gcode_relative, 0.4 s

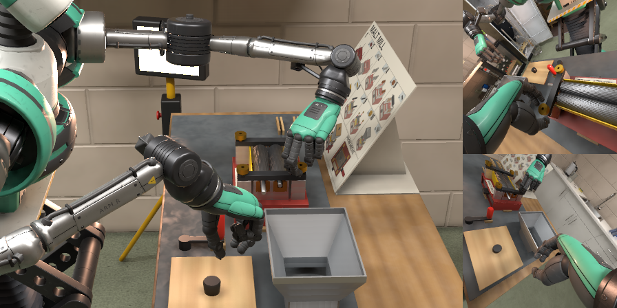R 415 -270 202, 0 0 -100, 82 57 0, 18, tips 15 31 124, 23 63 125, 6 64 125, -10 40 66, -21 39 60. L 571 67 150, -1 -2 -100, 68 73 -2, 32, tips 16 -23 124, 23 -71 125, 6 -69 125, -10 -40 62, -21 -40 55. Base. Camera 385 -1152 858, 3 87 -49, 100 -4 0

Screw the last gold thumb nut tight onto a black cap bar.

T1 G91 G1 X0.0 Y0.0 Z0.0 A0.0 B0.0 C0.0 S18.3
T2 G91 G1 X0.3 Y-0.2 Z-1.6 A0.9 B0.1 C40.3 S31.1
T2 M100 (ring) 0.0 0.1 1.6
T2 M100 (little) -0.1 0.2 1.2
